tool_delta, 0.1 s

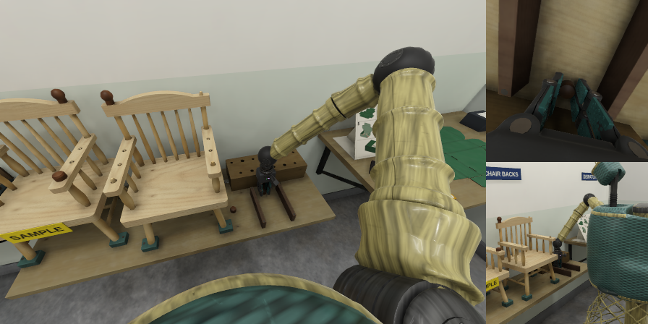R 107 754 600, 0 100 0, -97 0 -25, 26. Base. Head -24 43. Camera 778, 0 68 73, 100 0 0

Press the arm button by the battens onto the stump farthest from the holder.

R500500498500500500474 B500500500 E500500
